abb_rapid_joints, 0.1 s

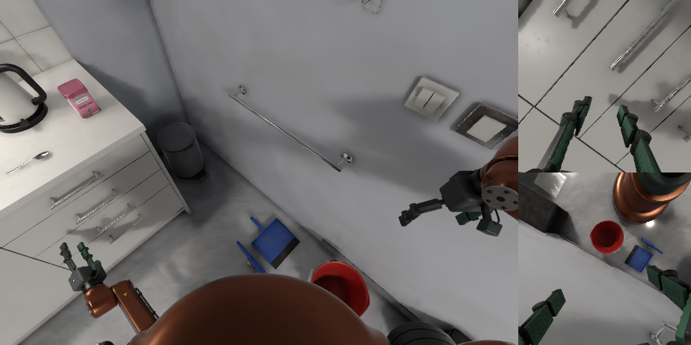R joints 127 121 -107 139 109 -92 41, 372 -450 518, 0 1 -100, -1 100 1, 138. L joints 4 -3 51 75 -25 17 142, 425 723 152, 73 68 -6, 29 -38 -88, 51. Torso joints 310. Camera 143 -1 1119, 54 -1 -84, -2 -100 0
T_ROB_R: MoveAbsJ [127.1,120.9,-107.1,139.3,108.7,-92.4,40.7], vmax, fine, tool0;
T_ROB_R: g_MoveTo 138.0;
T_ROB_L: MoveAbsJ [4.2,-2.7,51.0,75.5,-25.0,16.8,142.3], vmax, fine, tool0;
T_ROB_L: g_MoveTo 50.8;
Set_torso [309.6];

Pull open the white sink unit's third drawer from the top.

T_ROB_R: MoveAbsJ [127.1,120.9,-107.1,139.3,108.6,-92.4,40.8], vmax, fine, tool0;
T_ROB_L: MoveAbsJ [-5.6,7.2,36.1,71.8,-27.6,17.8,149.3], vmax, fine, tool0;
